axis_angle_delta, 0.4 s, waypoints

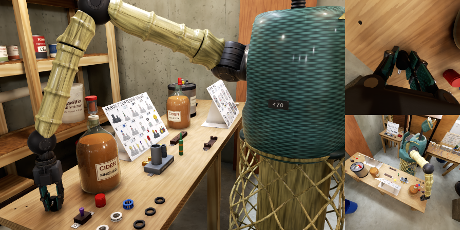R 637 -625 31, -1 0 -100, -76 65 1, 28. Base. Camera 1020 208 564, -77 -58 -27, -60 80 -4

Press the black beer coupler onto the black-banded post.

position: 0.0 0.0 0.4; rotation: -0.11 -0.13 0.99 0.6; gripper: 0.0
base: 0.0 0.0 0.0
